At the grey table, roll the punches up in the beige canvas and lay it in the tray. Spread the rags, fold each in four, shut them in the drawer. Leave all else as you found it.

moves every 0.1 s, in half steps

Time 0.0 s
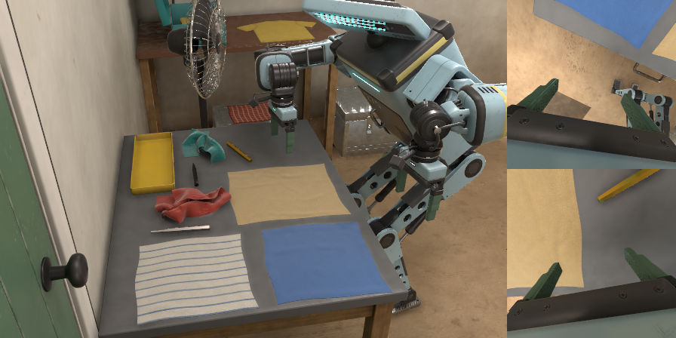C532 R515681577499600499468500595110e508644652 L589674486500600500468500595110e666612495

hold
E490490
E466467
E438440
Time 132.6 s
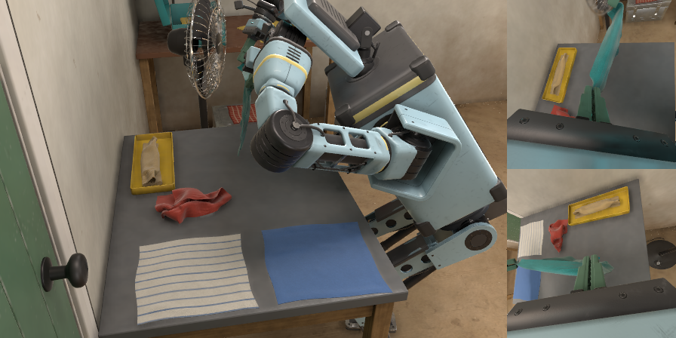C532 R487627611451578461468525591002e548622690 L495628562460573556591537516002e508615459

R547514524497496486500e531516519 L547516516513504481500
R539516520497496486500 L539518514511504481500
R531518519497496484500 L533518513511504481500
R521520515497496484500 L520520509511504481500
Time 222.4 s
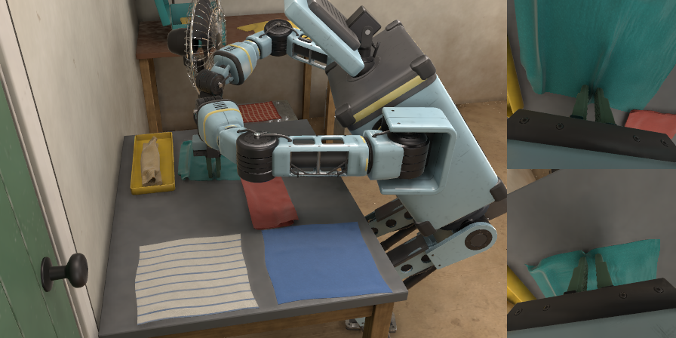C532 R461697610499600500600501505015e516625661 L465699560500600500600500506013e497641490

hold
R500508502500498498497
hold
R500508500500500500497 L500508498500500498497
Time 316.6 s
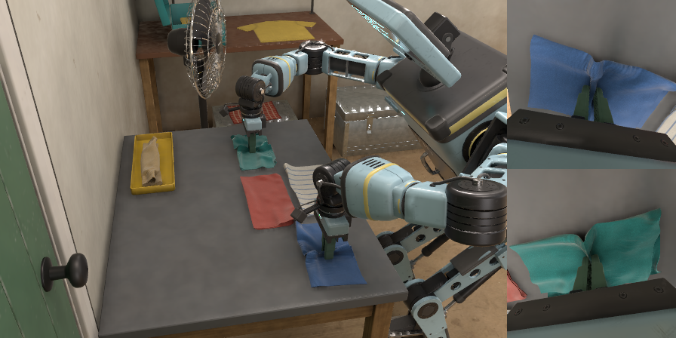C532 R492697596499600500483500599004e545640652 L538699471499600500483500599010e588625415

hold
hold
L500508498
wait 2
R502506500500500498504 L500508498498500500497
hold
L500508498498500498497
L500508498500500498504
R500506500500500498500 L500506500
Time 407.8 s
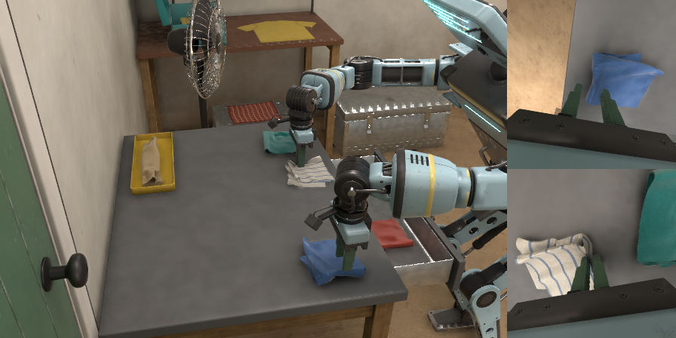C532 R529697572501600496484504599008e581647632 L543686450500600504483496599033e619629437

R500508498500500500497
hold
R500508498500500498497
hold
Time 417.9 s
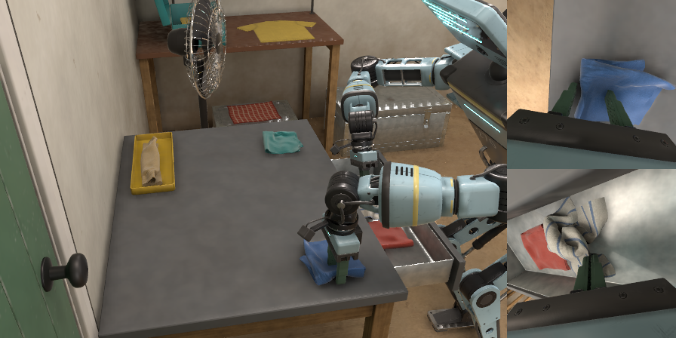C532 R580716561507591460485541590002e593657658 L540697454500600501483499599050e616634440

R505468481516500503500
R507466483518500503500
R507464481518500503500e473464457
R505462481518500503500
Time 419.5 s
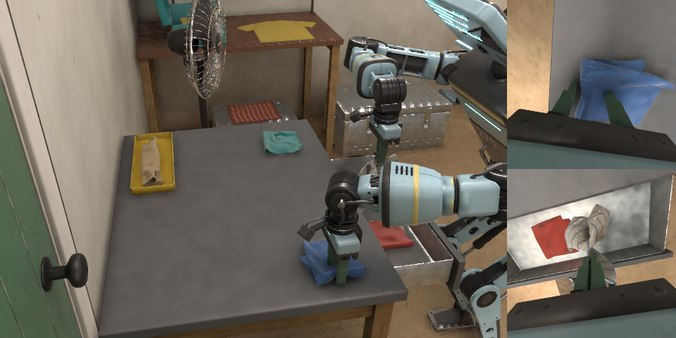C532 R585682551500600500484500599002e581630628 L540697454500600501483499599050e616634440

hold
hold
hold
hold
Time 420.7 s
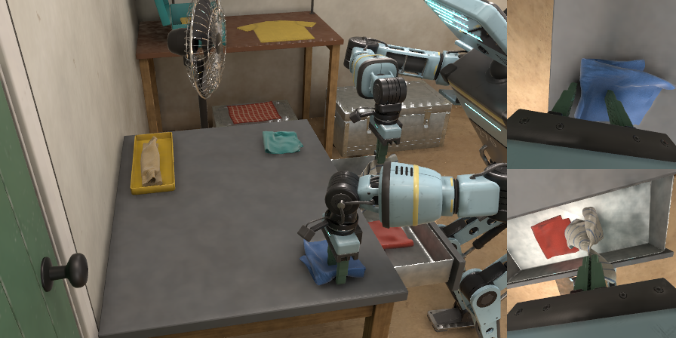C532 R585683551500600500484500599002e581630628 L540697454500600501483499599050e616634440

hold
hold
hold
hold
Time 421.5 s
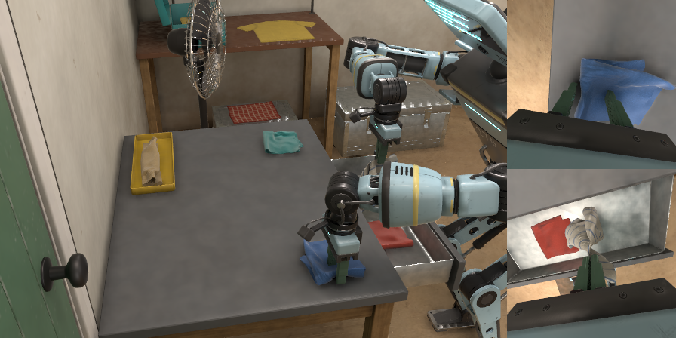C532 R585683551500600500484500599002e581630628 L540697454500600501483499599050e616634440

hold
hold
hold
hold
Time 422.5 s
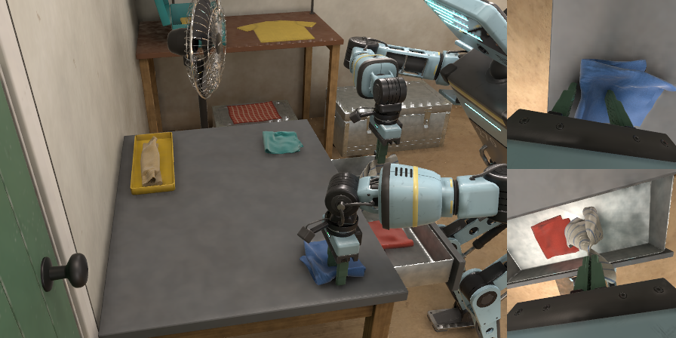C532 R585683551500600500484500599002e581630628 L540699454500600501483499599050e616634440

L500508500
L500510500
L500512498500500500496
L501510496
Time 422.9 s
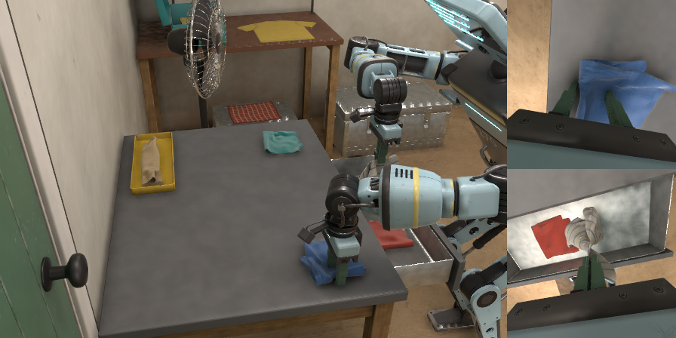C532 R585683551500600500484500599002e581630628 L540699455499600502483498599046e616635440

L501510492498500498496
L501512492
L503512492498500500495
L504512490
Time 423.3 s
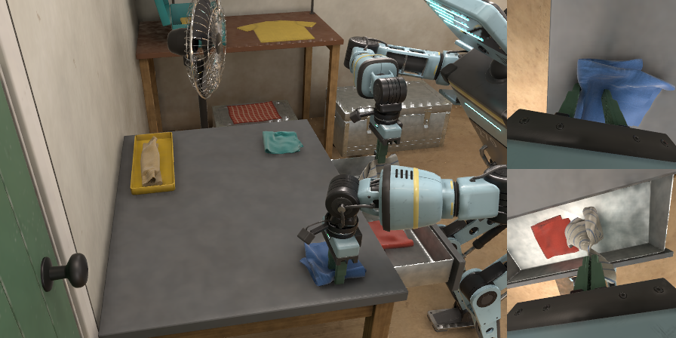C532 R585683552500600500484500599002e581630628 L540699454499600502484498599038e616635440

L502512488498500498496
L502512490
R498500500 L504512490498500498496
L504512490
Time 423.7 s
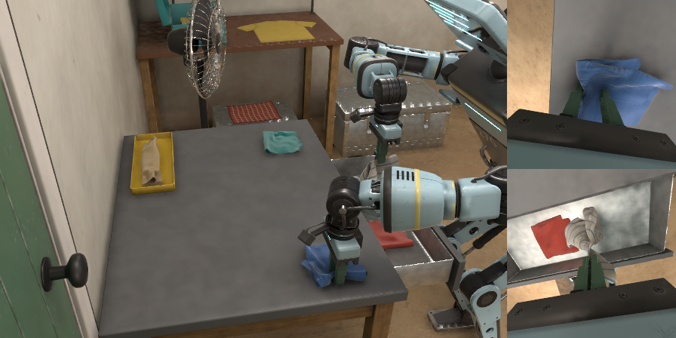C532 R585683552500600500484500599002e581630628 L541699453499600503484497599031e616635439

L504512490496498499495
L504512490
L502512490
L501512492498500498500
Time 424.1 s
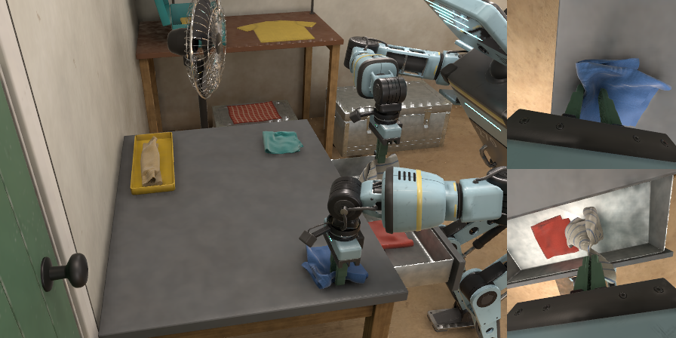C532 R585683552500600500484500599002e581630629 L541699452499600502483498599026e617635439

hold
hold
L503512494498500498494
hold
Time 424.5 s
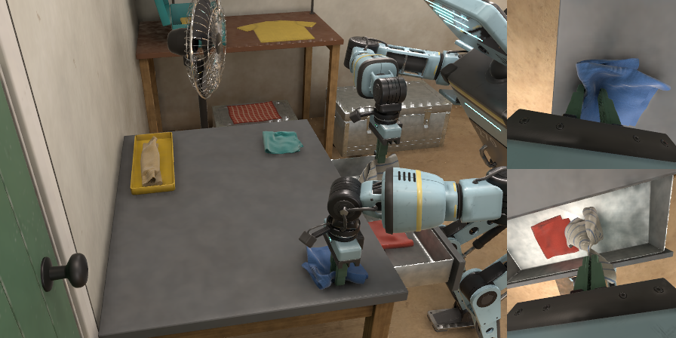C532 R585683552500600500484500599002e581630629 L541699452499600502483498599020e617635439

hold
hold
L501512494498500500495
hold
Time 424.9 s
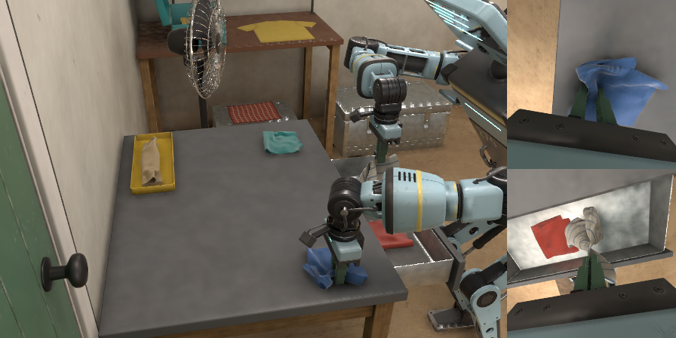C532 R585683552500600500484500599002e581630629 L541699452499600502484498599016e617635439

L503512494
L503512494
L503512494498500498494
hold
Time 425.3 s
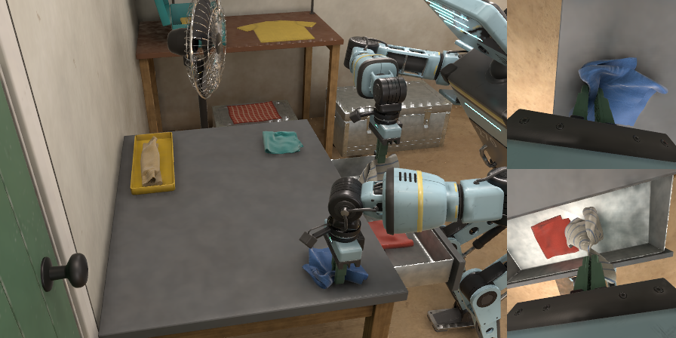C532 R585683552500600500484500599002e581630629 L541699451499600502484498599012e617635438

L503512496
hold
L503512494498500498496
hold
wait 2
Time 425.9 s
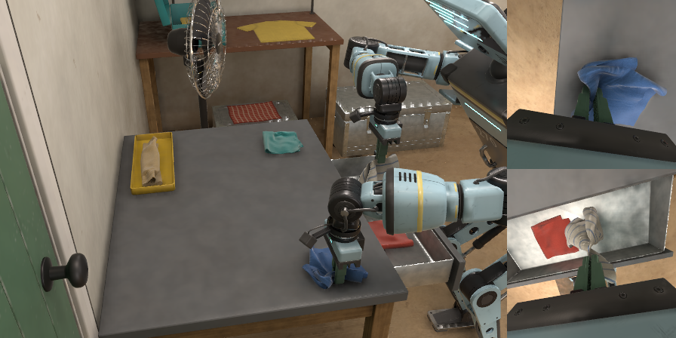C532 R585683552500600500484500599002e581630629 L541699451499600502484498599009e617635439

L503514496498500498497
hold
L503512496
hold
L503512496500500500497
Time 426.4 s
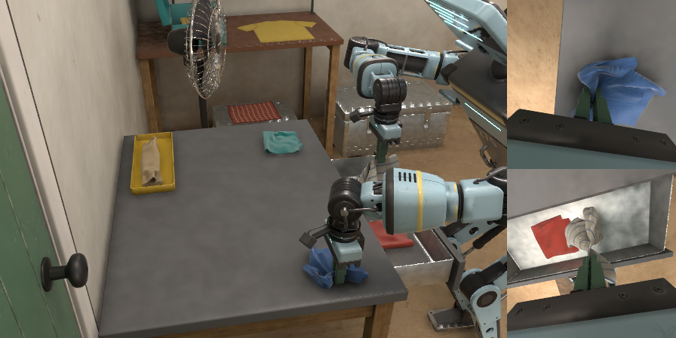C532 R585683552500600500484500599002e581630629 L541699451499600502484498599007e617635439

hold
hold
hold
R498466502494500499500
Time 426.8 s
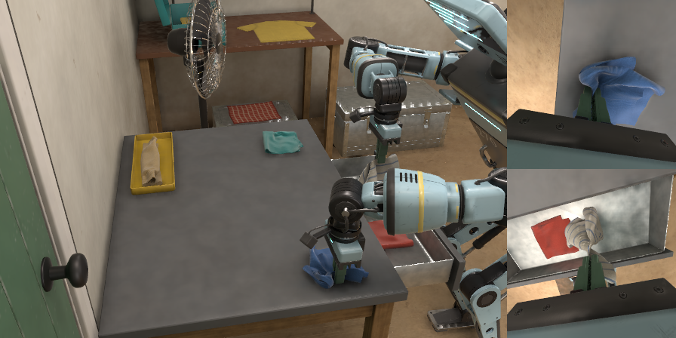C532 R585683552500600500484500599002e581630629 L541699451499600502484498599004e617635438

R495434503490498498500
R491424505488498496500
R489432502488500496500
R488440500488500498500
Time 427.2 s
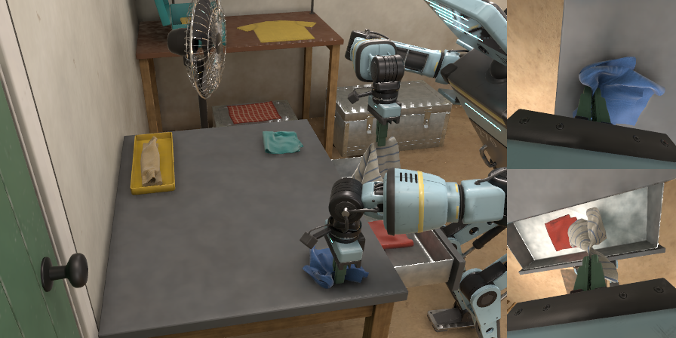C532 R584667552502600491483509598002e583625633 L541699451499600502484498599004e617635438

R486446498488500498500
R478454496489500502500
R470460495490500509500e507482507
R461464491490498511500e506484503
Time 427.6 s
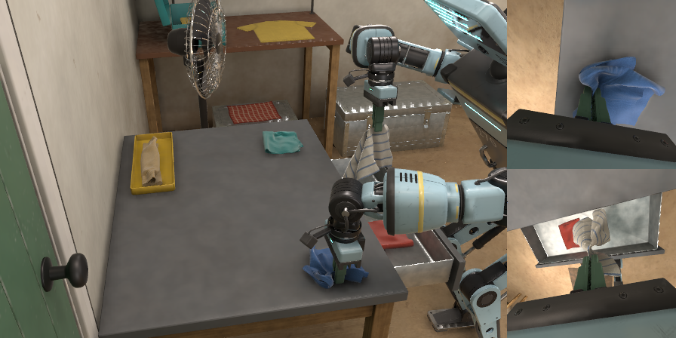C532 R579657552500599483483517597002e584622636 L541699451499600502484498599004e617636438

R451466488490498511500e502490498
R443468486490500511500e501490494
R441474486490500511500
R441484486490500511500
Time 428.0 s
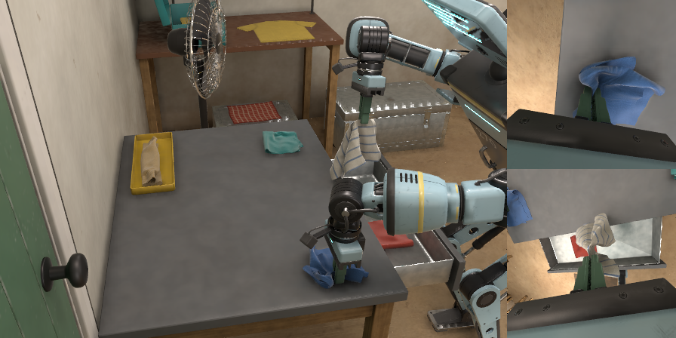C532 R568650549492597476480522595002e584620635 L541699451499600502484498599004e617636438

R442490484492500511500
R446500485496500510500
R450508486501500508500
R450518486503502507500
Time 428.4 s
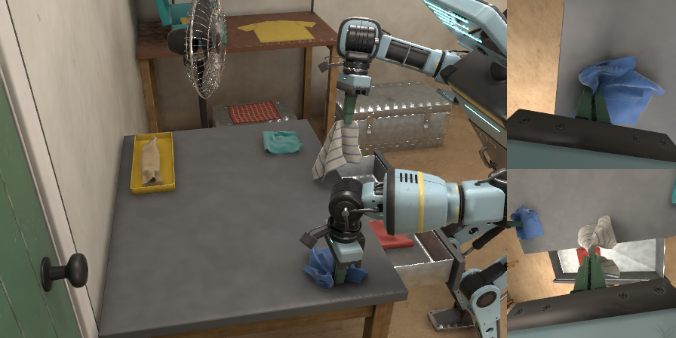C532 R557649547486595473479524595002e583621632 L541699451499600502484498599004e617636438

R450524486505502507500
R450530484505502509500
R450532484505502509500
R450534486505500509500
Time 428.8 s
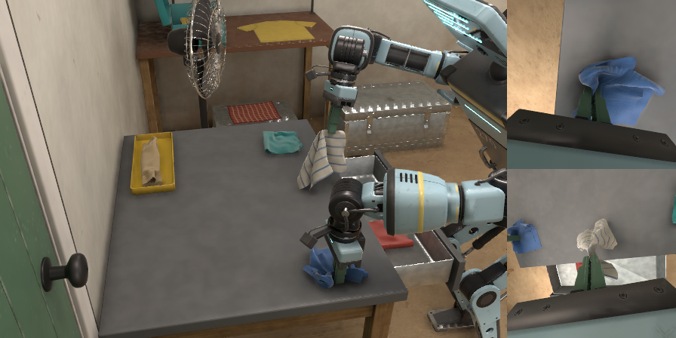C532 R546654543481595476479520596002e581624626 L541699451499600502484498599004e617636438

R452536486505500509500
R450538486505502507500e494508473
R448542485507504507500
R449544487507504509500
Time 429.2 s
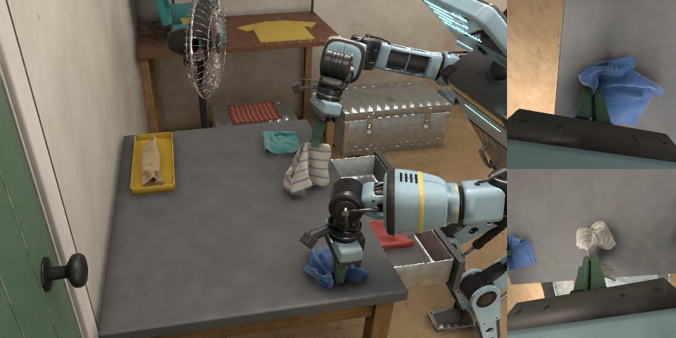C532 R534663540475595481479514597002e580626619 L541699451499600502484498599004e617636438

R451548488507502509500
R453548488507502507500
R457546489507502507500
R463544490507502507500
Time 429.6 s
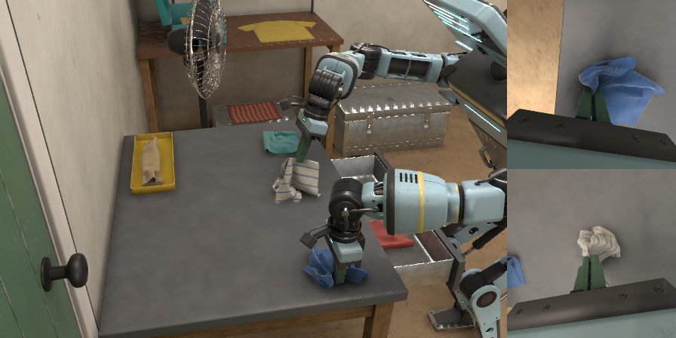C532 R524673538469594487480507598002e579630611 L541699451499600502484498599004e617636438

R467538490507502505500
R471536489505502505500
R473536491505502505500
R477534492505502505500
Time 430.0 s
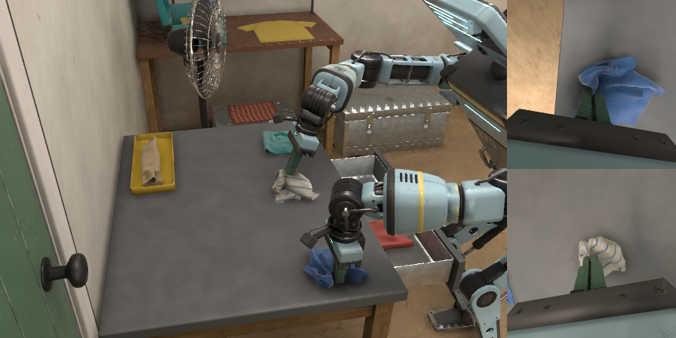C532 R517682536465593491482502598002e579634604 L541699451499600502484498599004e617636438

R481530493504502503500
R488518496502502502500
hold
hold
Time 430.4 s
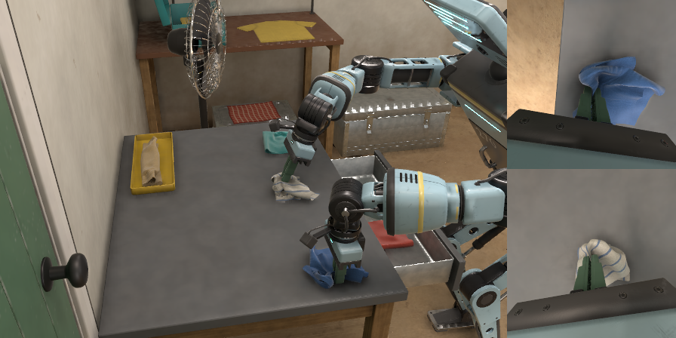C532 R515686535463593493483500599002e580636601 L541699451499600502484498599004e617636438

R498500500
R496502497
R492510497 L500512498498498498500
R486518498 L500510498
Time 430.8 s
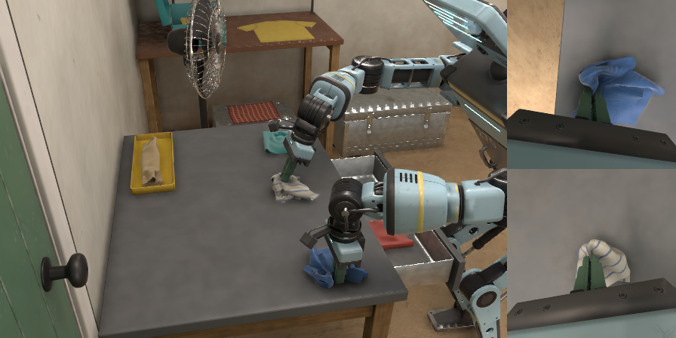C532 R514686534463593493483500599002e580637600 L541699451499600502483498599004e617636438

R486520498502500500500 L503508496499500496500
R490516496502500500510 L502506498
R494508497500500500505 L500500500
L500492502498498500500
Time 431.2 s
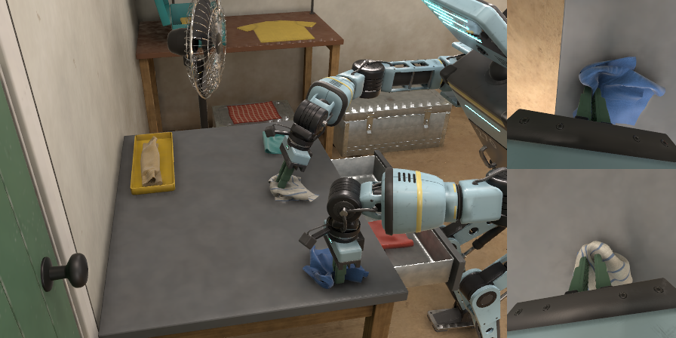C532 R512689534463593494483500599011e580639598 L541699451501600501483499599004e617636439

R500498500500502500497 L499480508
R500498500500502500510 L500472512498500500500
R500500500500500500500 L500466514
R500500500 L497464516
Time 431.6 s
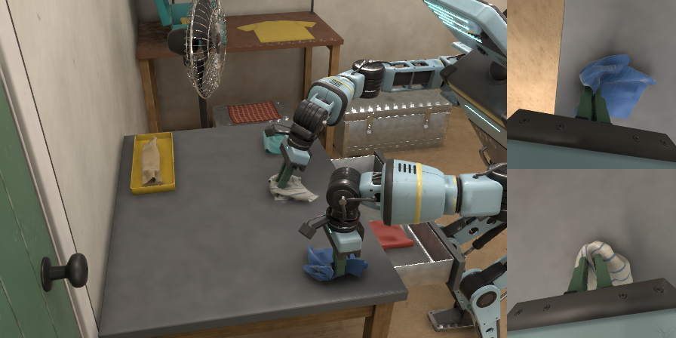C532 R512689534463593494484500599014e580639598 L541693453501600500483500599004e616633440

R502488502500500498500 L499456518
R506474503500500498504 L499450520
R512462504500500498500 L500444526
R515454507501500496500e497488506 L499440530e495466517
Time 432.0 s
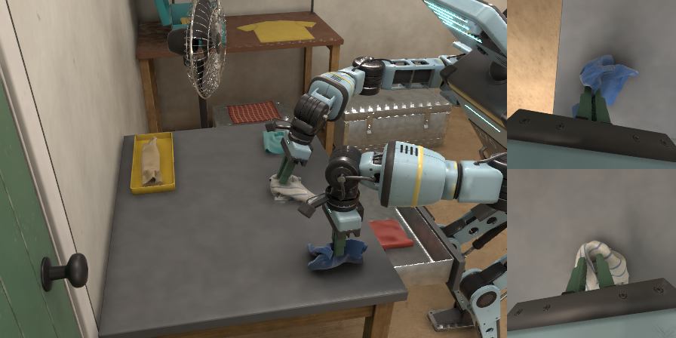C532 R513684534464593494484500599018e580636599 L541682457501600500483500599004e616628442

R515456509e500472512 L501446529
R514468511501500496505e500470512 L504456527
R513478516501500494500 L504468525
R512490526501500492503 L506476523
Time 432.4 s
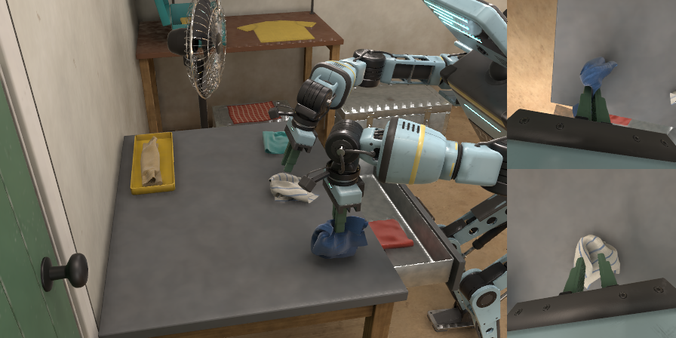C532 R516677536467594494483500599023e580631602 L541673463501600500483500599004e615622444

R511494542502500490500 L511482522
R511494555502500490503 L513484518
R509494566501500492500 L517484517
R508496574502500490503 L521484520
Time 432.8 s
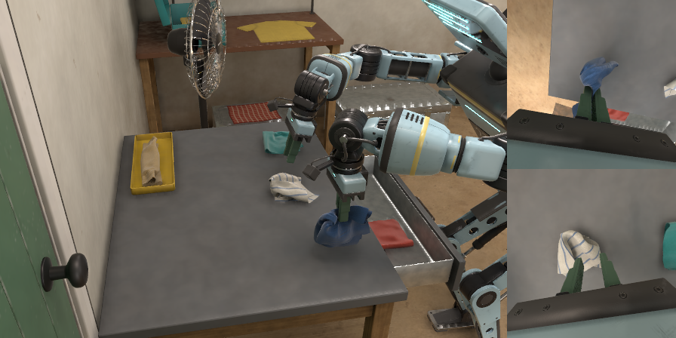C532 R519675549474596496484500599029e579630612 L544668468501600500483500599004e617620444

R505496582502500490500 L523486522
R504496586502500490503 L525490522
R504498584502500490500 L527492521
R502500584502500490503 L527492523e512484492
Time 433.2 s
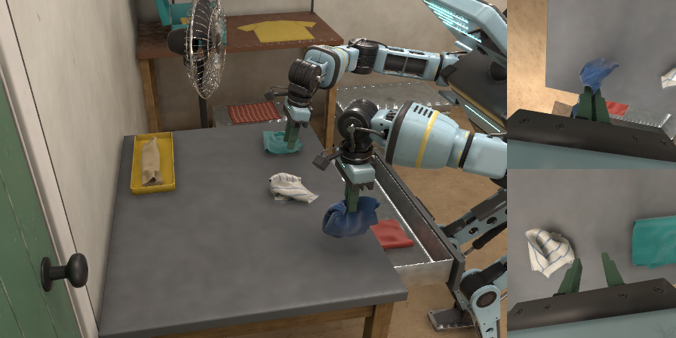C532 R519674567481598497484500599035e580631627 L550666473501600500483500599004e619619441

R499500577502500490500 L526494527e509484495
R497500566501500492500 L526498527e507494493
R498500538 L516500515
R500500512502500498500 L505500505
